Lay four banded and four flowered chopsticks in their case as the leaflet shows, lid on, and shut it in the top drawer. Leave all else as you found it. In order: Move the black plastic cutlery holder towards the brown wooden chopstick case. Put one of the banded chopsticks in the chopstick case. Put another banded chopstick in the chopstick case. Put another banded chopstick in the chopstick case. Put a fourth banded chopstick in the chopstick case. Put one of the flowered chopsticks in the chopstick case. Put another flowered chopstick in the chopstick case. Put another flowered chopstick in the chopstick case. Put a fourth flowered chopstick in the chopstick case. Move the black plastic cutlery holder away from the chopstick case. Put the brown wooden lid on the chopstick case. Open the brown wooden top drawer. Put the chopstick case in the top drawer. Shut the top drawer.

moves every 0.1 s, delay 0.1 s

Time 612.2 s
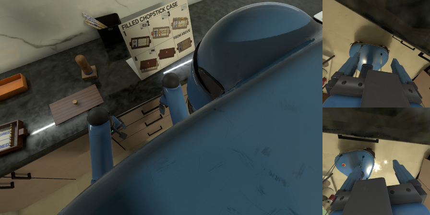C563 R510686346500600500567500574094e531650272 L443685305500600500567500574094e452647229 E453563

hold
E510499
E534495
E567490
E597486
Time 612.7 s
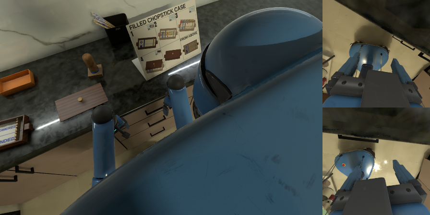C562 R519686345500600500573500569094e534650270 L449685309500600500573500569094e452648232 E457563

E614483
E615483
E597486
E565491
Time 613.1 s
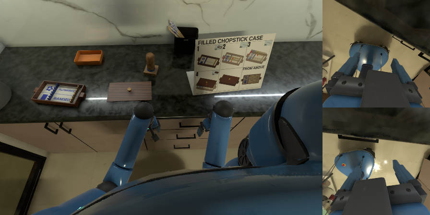C558 R567687323500600500596500527094e546651249 L489686324500600500596500527094e456649254 E485559

hold
hold
hold
hold
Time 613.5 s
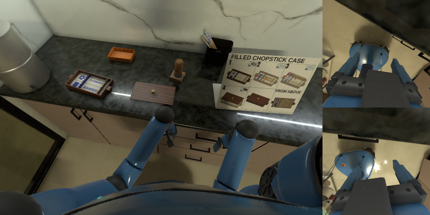C557 R581687310500600500599500511094e548652241 L503686324500600500599500511094e460649261 E494557

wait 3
R500497500 L500497500
R500490500e500491500 L500490500e500491500
R500482500e500482500 L500482500e500482500
R500477500e500479500 L500477500e500478500
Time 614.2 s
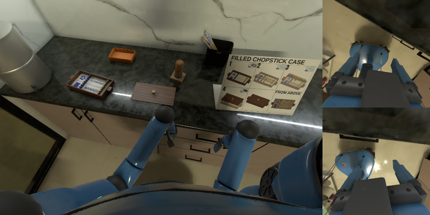C557 R581687310500600500599500511094e548653241 L504685324500600500599500511094e460650261 E494557

R500475500e501480501 L500475499e501479501
R500477500e500480501 L500477500e500480501
R500481500e500480500 L500481500e500480500
R500481500e500480499 L500481500e500480500
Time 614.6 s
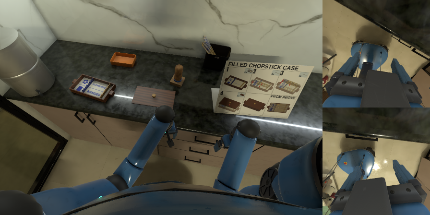C557 R581686310500600500599500511094e548653242 L504684324500600500599500511094e460650261 E494557

R500480499e500480499 L500480500e500480500
R500482499e499480499 L500482500e500480500
R500489500e499482498 L500489500e499483499
hold
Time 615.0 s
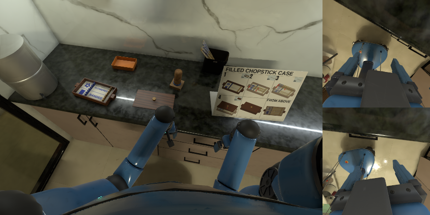C557 R581687310500600500599500511094e548653242 L504685324500600500599500511094e460650261 E494557

hold
hold
hold
hold
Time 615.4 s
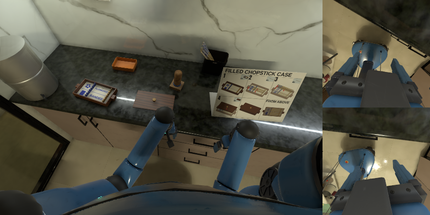C557 R581688310500600500599500511094e548652241 L504686324500600500599500511094e460649261 E494557

B500500501
B498498506
B496494514
B495491522
B493488530
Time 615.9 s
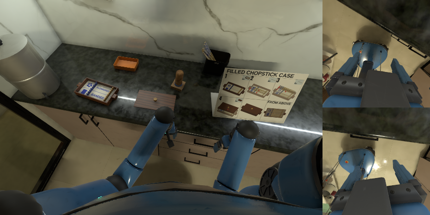C557 R581687310500600500599500511094e548652241 L504686324500600500599500511094e460649261 E494557

B491485538
B489483545
B488480551
B487478558
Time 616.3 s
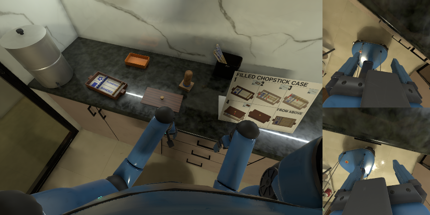C557 R581688310500600500599500511094e548652241 L504686324500600500599500511094e460649261 E494557

B486475564
B485473568
B484472572
B483471575
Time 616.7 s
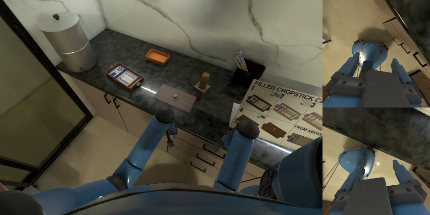C557 R581687310500600500599500511094e548652241 L504686324500600500599500511094e460649261 E494557

B482469578
B482468580
B483468581
B483469579
